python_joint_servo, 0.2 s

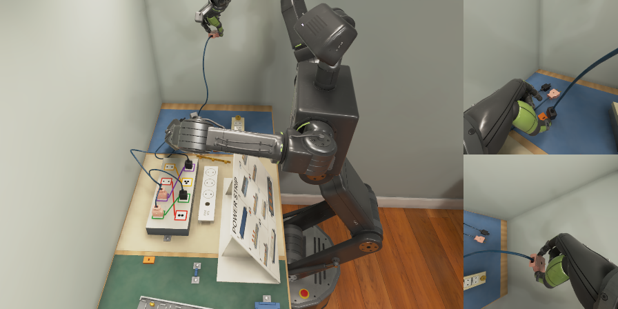R joints 153 30 -118 98 101 -112 72, 404 -244 1270, -22 -34 -91, 83 -56 1, 16, tips 7 26 123, 18 68 126, 7 46 62, -10 43 56, -22 42 50. L joints 97 5 -136 76 58 16 93, 509 -135 884, -29 -58 -76, -79 60 -16, 28, tips 15 -17 124, 15 -77 125, 6 -43 75, -10 -40 66, -22 -39 60. Torso joints 412. Base. Camera 161 869 1768, 11 -71 -70, -99 -16 1
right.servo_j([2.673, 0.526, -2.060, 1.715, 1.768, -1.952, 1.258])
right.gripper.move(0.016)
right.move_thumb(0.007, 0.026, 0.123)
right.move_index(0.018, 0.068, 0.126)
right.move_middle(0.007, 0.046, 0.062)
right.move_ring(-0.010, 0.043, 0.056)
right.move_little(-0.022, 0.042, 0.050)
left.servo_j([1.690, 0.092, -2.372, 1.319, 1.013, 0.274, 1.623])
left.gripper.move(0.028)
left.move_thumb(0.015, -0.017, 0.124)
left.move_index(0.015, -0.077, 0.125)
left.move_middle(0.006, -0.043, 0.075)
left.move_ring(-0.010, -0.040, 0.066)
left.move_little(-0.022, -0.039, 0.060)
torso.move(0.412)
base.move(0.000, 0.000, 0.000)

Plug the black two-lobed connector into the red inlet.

right.servo_j([2.674, 0.526, -2.060, 1.713, 1.769, -1.953, 1.258])
right.gripper.move(0.001)
right.move_thumb(0.012, 0.045, 0.119)
right.move_index(0.019, 0.048, 0.119)
right.move_little(-0.021, 0.042, 0.051)
left.servo_j([1.668, 0.079, -2.369, 1.279, 0.941, 0.296, 1.670])
left.move_index(0.015, -0.076, 0.125)
left.move_middle(0.006, -0.043, 0.074)
left.move_little(-0.021, -0.039, 0.060)
